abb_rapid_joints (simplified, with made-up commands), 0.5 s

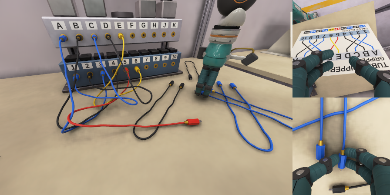R joints 88 79 -97 113 90 -63 -75, 405 -312 14, -1 0 -100, -58 81 0, 7, tips 0 -11 143, 12 13 144, -12 13 145. L joints 88 117 -46 109 121 -115 -83, 264 454 362, -1 1 -100, 30 95 1, 27, tips 0 22 146, 12 -21 147, -12 -21 147. Torso joints 480. Base. Head -20 35. Camera 190 -30 201, 77 -28 -58, -34 -94 0
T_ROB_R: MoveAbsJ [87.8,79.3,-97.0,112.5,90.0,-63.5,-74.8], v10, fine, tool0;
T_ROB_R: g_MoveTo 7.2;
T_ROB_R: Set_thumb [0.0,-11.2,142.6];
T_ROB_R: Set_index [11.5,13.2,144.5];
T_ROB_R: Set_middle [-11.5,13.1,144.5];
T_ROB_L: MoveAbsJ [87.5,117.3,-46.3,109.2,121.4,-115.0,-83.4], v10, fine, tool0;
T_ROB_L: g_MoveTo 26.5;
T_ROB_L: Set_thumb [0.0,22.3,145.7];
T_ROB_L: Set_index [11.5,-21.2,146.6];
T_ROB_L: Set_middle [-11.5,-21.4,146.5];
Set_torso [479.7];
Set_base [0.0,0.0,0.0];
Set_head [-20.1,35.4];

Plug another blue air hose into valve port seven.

T_ROB_R: MoveAbsJ [93.3,78.5,-92.8,111.2,96.6,-70.8,-69.6], v150, fine, tool0;
T_ROB_R: g_MoveTo 0.0;
T_ROB_R: Set_thumb [0.0,-3.2,139.7];
T_ROB_R: Set_index [11.5,6.2,142.6];
T_ROB_R: Set_middle [-11.5,6.0,142.3];
T_ROB_L: MoveAbsJ [87.5,117.2,-46.3,109.1,121.4,-115.1,-83.4], v10, fine, tool0;
T_ROB_L: g_MoveTo 26.6;
T_ROB_L: Set_thumb [0.0,21.6,145.6];
T_ROB_L: Set_index [11.5,-20.6,146.5];
T_ROB_L: Set_middle [-11.5,-21.5,146.5];
Set_base [0.0,0.1,0.0];
